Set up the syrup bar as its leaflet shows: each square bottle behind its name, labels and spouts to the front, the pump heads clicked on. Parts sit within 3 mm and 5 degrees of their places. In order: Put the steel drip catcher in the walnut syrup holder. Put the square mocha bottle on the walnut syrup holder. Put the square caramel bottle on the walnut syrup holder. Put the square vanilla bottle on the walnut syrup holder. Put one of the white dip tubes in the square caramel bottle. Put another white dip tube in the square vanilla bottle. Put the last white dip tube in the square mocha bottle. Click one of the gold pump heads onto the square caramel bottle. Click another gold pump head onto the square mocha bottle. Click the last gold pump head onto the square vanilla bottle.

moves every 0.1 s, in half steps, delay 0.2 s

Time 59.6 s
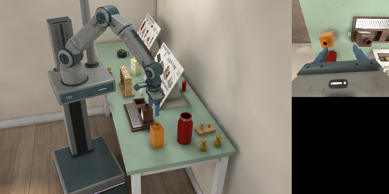C533 R508722556500600500465500594082e452614602

R510534469
R507522487
hold
hold
hold
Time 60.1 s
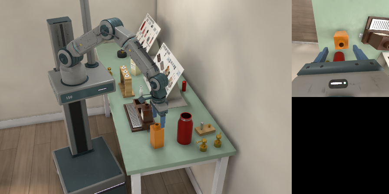C533 R512729542500600500461500592082e456624593

hold
R495512503
R490524503
R489542501
R491554500500502500500
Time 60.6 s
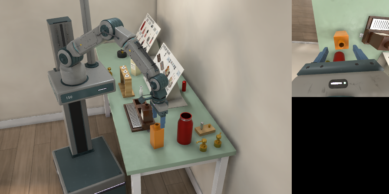C533 R512730543500600500461500592082e456624593

R494556501e509526483
R497546502
R498528501
R500512500
hold
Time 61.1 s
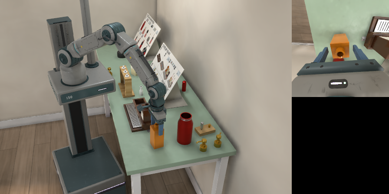C533 R510743543500600500462500592082e458630590

hold
R500500500500500500460
R500500500500500500460
R500500500500500500460
R498500501500500500460
